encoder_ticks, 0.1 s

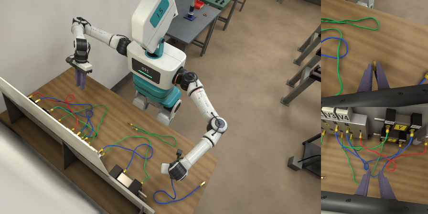R joints 129 74 -104 130 -84 90 55, 401 -300 240, 35 0 -94, 0 -100 0, 26. L joints 84 61 -87 74 -79 100 -136, 441 408 73, -28 -16 -95, -50 87 0, 13. Torso joints 328. Base. Camera 767 444 1095, -51 -26 -82, -56 83 9
3515,2890,869,3523,1095,3071,2675,26,3004,2739,1053,2894,1151,3190,505,13,328,0,0,2048

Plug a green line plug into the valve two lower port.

3515,2889,869,3523,1095,3070,2675,26,2987,2719,1055,2827,1185,3204,516,0,328,0,0,2048
